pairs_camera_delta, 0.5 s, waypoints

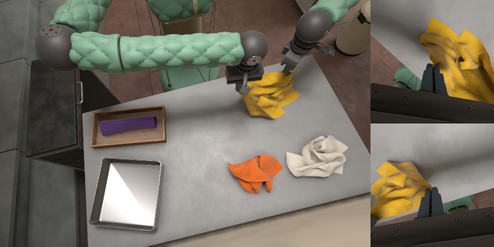R 198 -131 741, 10 35 93, -99 11 7, 2. L 392 -208 782, 10 35 93, -64 74 -21, 2. Base. Camera 830, -10 -35 -93

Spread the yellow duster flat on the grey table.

R: position x=-19 y=-15 z=-53 rotation rx=+0.6 ry=+1.6 rz=+4.5 grip=-1 | L: position x=-7 y=+5 z=-85 rotation rx=+1.9 ry=+5.9 rz=+15.2 grip=-2
